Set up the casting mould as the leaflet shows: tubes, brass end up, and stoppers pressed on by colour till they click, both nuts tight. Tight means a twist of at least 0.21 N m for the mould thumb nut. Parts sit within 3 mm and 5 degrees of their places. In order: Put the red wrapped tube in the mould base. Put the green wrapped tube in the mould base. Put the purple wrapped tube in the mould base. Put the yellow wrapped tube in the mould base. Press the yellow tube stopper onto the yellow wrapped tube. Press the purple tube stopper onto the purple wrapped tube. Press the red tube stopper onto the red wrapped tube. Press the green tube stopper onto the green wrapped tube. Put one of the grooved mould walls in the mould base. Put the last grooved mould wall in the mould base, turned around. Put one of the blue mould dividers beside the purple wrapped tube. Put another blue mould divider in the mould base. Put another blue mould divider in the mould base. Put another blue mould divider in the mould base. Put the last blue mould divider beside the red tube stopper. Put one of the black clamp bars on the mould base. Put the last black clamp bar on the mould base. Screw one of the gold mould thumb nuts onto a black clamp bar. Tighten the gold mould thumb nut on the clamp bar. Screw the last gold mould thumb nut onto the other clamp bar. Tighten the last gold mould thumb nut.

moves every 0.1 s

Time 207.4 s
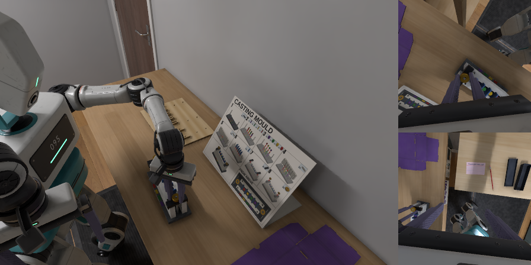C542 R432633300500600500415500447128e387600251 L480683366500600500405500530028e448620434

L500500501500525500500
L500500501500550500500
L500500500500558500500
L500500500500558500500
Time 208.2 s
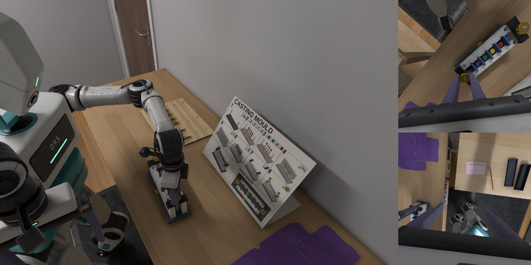C542 R432633300500600500415500447128e387600251 L480683366500600500512500599028e449622434

L500500500500559500500
L500500500500558500500
L500500500500558500500
L500500500500559500500
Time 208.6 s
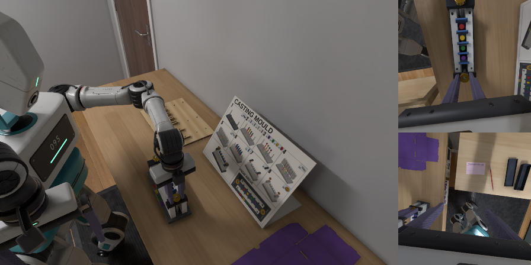C542 R432633300500600500415500447128e387600251 L480683366500600500590500543028e449623434

L500500500500559500500
L500500500500559500500
L500500500500559500500
L500500500500558500500
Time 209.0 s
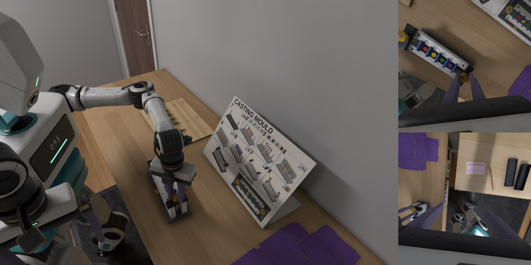C542 R432633300500600500415500447128e387600251 L480683366500600500590500456028e449624434

L500500500500558500500
L500500500500559500500
L500500500500559500500
L500500500500559500500
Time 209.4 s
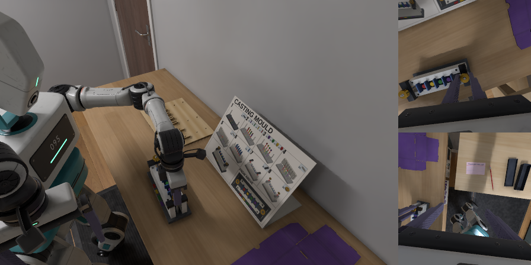C542 R432633300500600500415500447128e387600251 L480683366500600500521500402028e449625434

L500500500500559500500
L500500500500558500500
L500500500500558500500
L500500500500555500514
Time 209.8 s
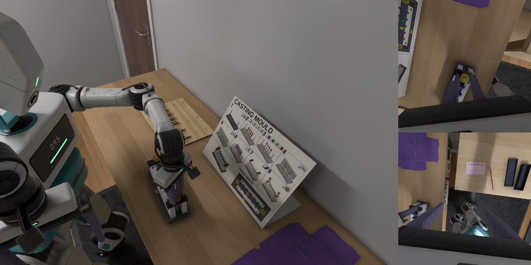C542 R432633300500600500415500447128e387600251 L480683366500600500437500422028e449625434

L500500500500534500509
L500500500500511500500
hold
hold
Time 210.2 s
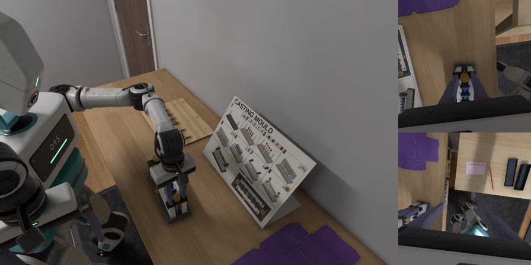C542 R432633300500600500415500447128e387600251 L480683366500600500417500445037e449625434

hold
hold
hold
L500500500500475500500
L500500500500450500500
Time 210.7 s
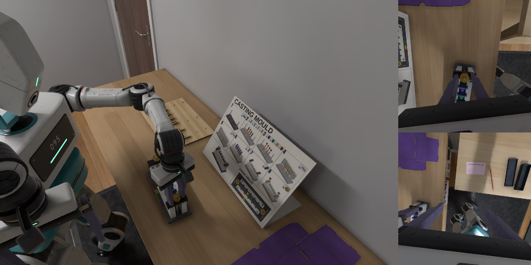C542 R432633300500600500415500447128e387600251 L480683366500600500434500425037e449625434

L500500500500442500500
L500500500500442500500
L500500501500442500500
L500500501500442500500
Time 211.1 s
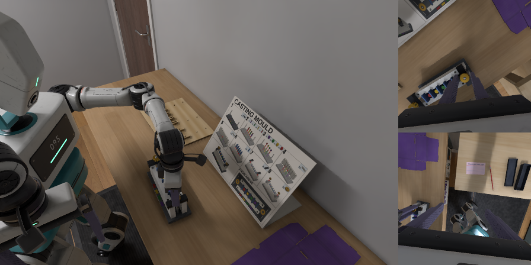C542 R432633300500600500415500447128e387600251 L480683366500600500517500402037e449625434

L500500500500441500500
L500500499500441500500
L500500499500442500500
L500500500500442500500
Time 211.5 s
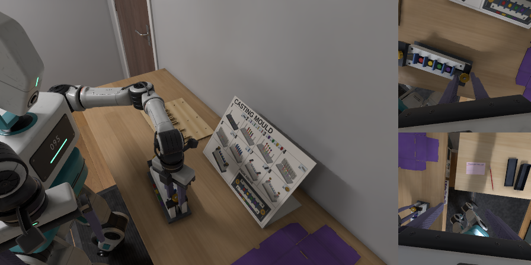C542 R432633300500600500415500447128e387600251 L480683366500600500588500452037e449624434

L500500500500441500500
L500500500500441500500
L500500500500442500500
L500500500500442500500
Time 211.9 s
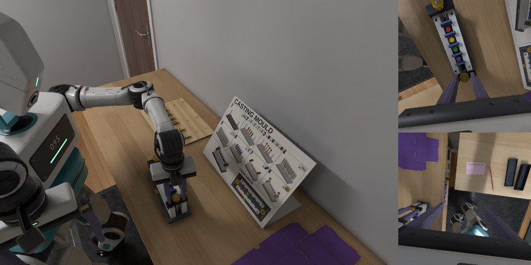C542 R432633300500600500415500447128e387600251 L480683366500600500592500539037e449623434

L500500500500441500500
L500500500500441499500
L500500500500441499500
L500500500500442500500
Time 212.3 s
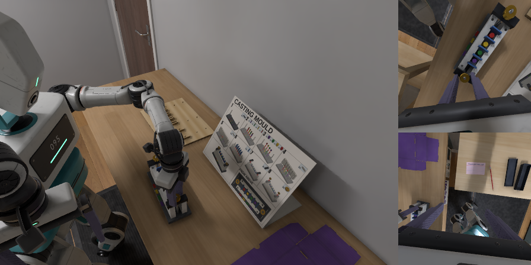C542 R432633300500600500415500447128e387600251 L480683366500600500526500596037e449623434

L500500500500442500500
L500500500500441500500
L500500500500441500500
L500500500500442500500
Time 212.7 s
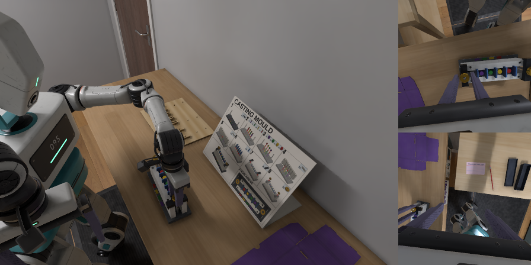C542 R432633300500600500415500447128e387600251 L480683366500600500441500581037e449622434

L500500500500442500500
L500500500500445500487
L500500500500466500500
L500500500500489500500
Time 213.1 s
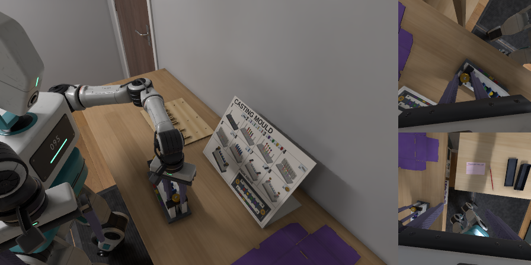C542 R432633300500600500415500447128e387600251 L480683366500600500405500530037e449621434

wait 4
L500500500500500500496
hold
hold
L500500500500525500500
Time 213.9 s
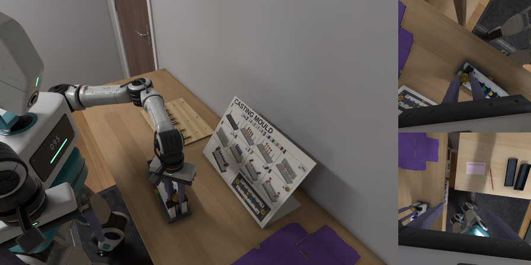C542 R432633300500600500415500447128e387600251 L480683366500600500406500535028e449621434

L500500500500550500500
L500500500500558500500
L500500500500558500500
L500500500500558500500
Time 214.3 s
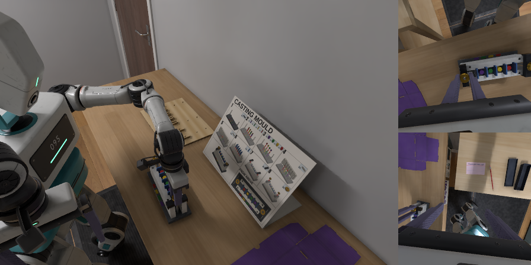C542 R432633300500600500415500447128e387600251 L480683366500600500467500594028e449622434

L500500500500559500500
L501500500500559500500
L501500500500558500500
L500500500500558500500
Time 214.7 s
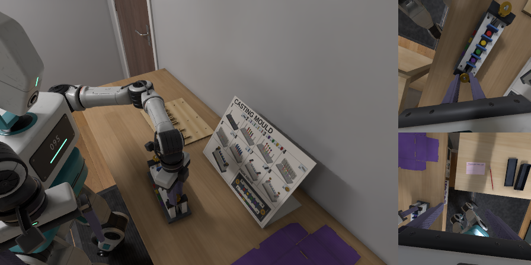C542 R432633300500600500415500447128e387600251 L480683366500600500553500585028e449623434

L500500500500559500500
L500500500500559500500
L500500500500559500500
L500500500500559500500
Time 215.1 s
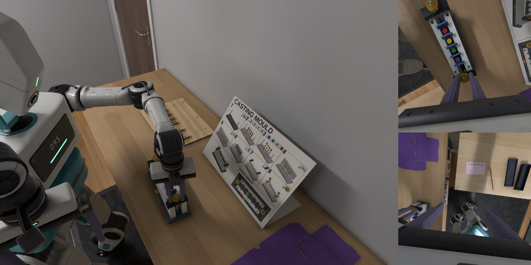C542 R432633300500600500415500447128e387600251 L480683366500600500599500510028e449624434

L500500500500558500500
L500500500500558500500
L500500500500559500500
L500500500500559500500
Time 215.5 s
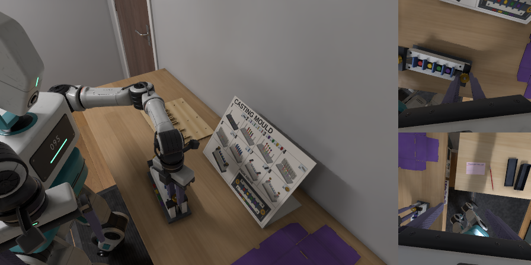C542 R432633300500600500415500447128e387600251 L480683366500600500570500429028e449624434

L500500500500558500500
L500500500500558500500
L500500500500559500500
L500500500500559500500
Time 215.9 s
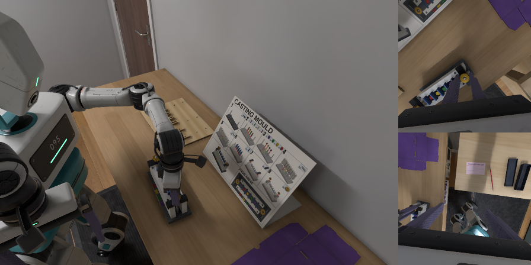C542 R432633300500600500415500447128e387600251 L480683366500600500488500401028e449625434

L500500500500559500500
L500500500500559500500
L500500500500554500515
L500500500500533500509
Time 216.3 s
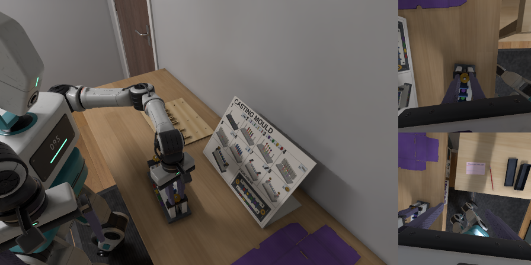C542 R432633300500600500415500447128e387600251 L480683366500600500419500441028e449625434

L500500500500512500500
hold
hold
hold
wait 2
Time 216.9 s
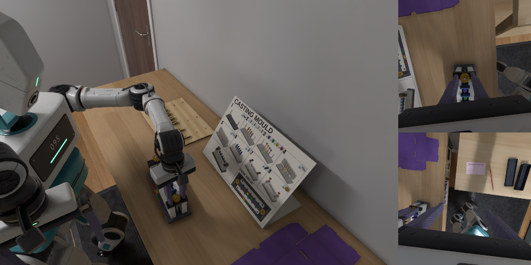C542 R432633300500600500415500447128e387600251 L480683366500600500417500445037e449625434

L500500500500475500500
L500500500500450500500
L500500500500442500500
L500500500500441500500
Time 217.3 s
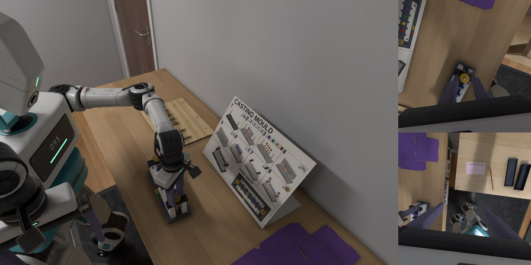C542 R432633300500600500415500447128e387600251 L480683366500600500462500407037e449625434

L500500500500441500500
L500500500500442500500
L500500500500442500500
L500500500500441500500
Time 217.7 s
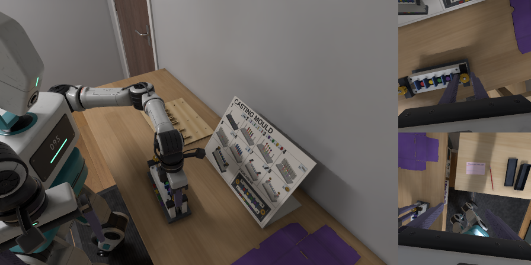C542 R432633300500600500415500447128e387600251 L480683366500600500549500413037e449625434

L500500500500441500500
L500500500499442500500
L500500500499442500500
L500500500500442500500
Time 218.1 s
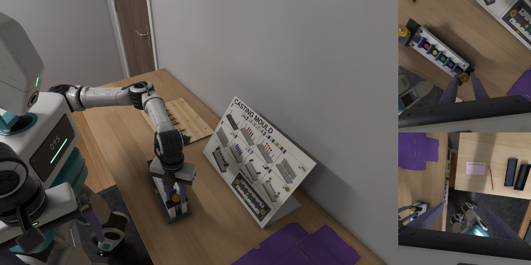C542 R432633300500600500415500447128e387600251 L480683366500600500599500484037e449624434

L500500500500442500500
L500500500500441500500
L500500500500441500500
L500500500500442500500
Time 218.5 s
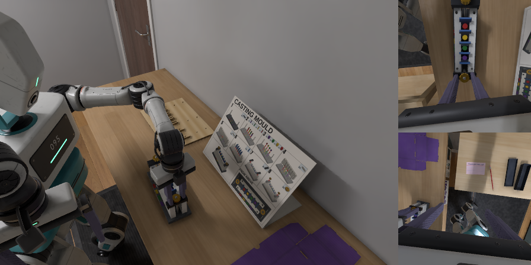C542 R432633300500600500415500447128e387600251 L480683366500600500574500567037e449623434

L500500500500442500500
L500500500500441500500
L500499500500441500500
L500499500500442500500
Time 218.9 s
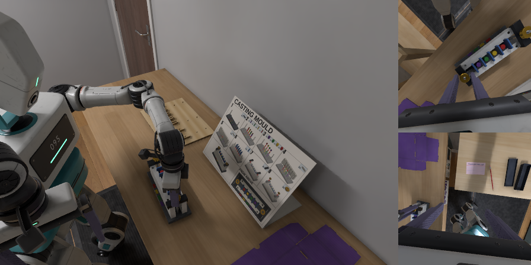C542 R432633300500600500415500447128e387600251 L480683366500600500493500600037e449622434

L500500500500442500500
L500501500500442500500
L500500500500441500500
L500500500500441500500
